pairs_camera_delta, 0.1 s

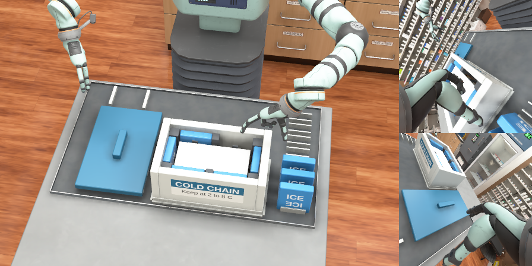R -341 -167 1943, 0 64 76, 29 73 -62, 81, tips 13 -16 101, 17 93 103, 3 95 103. L 192 3 1824, 2 77 64, 96 16 -23, 64, tips 8 5 104, 16 -29 61, 4 -113 98. Base. Camera 1579, 0 -65 -76

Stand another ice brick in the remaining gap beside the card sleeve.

R: position x=+0 y=+0 z=+0 thumb thumb_x=+0 thumb_y=+0 thumb_z=+0 index index_x=+0 index_y=+1 index_z=-1 middle middle_x=+0 middle_y=+0 middle_z=+0 | L: position x=+53 y=+12 z=-7 rotation rx=+0.0 ry=+0.1 rz=-0.4 grip=-1 thumb thumb_x=+0 thumb_y=+0 thumb_z=+0 middle middle_x=+0 middle_y=+0 middle_z=+0 | base forward=+0 left=+0 turn_left=+0.0
